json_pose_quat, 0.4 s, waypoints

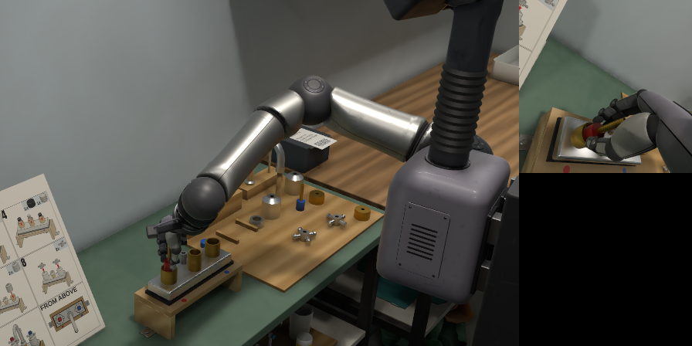R 481 115 133, 4 3 -100, 80 -60 1, 15, tips 12 24 105, 20 51 106, 5 52 105, -8 36 48. Base. Camera -210 1127 928, 41 -79 -45, -87 -49 7
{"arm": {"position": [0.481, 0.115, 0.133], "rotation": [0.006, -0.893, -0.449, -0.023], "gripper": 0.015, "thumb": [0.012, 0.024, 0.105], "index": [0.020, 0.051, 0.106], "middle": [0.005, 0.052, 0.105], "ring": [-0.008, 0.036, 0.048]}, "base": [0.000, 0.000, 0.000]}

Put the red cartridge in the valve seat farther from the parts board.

{"arm": {"position": [0.481, 0.115, 0.128], "thumb": [0.012, 0.023, 0.105], "index": [0.020, 0.052, 0.106], "middle": [0.005, 0.053, 0.105]}}
